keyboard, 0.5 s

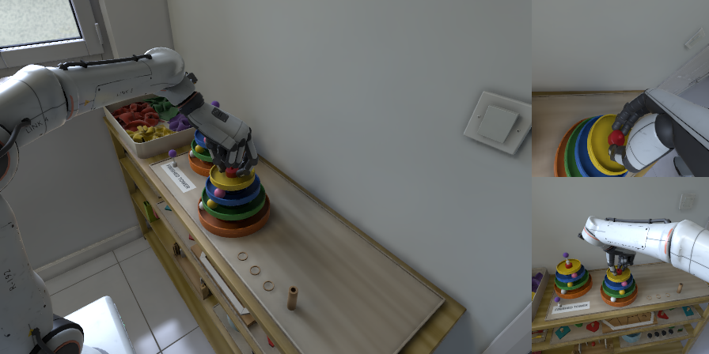R -83 493 684, 0 100 2, 99 0 -16, 27, tips 21 42 176, 34 89 178, 9 91 177, -15 61 80, -31 60 72. Base. Camera 663, 1 61 79, 100 -2 0

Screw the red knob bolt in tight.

> d2 f1 e38 x15
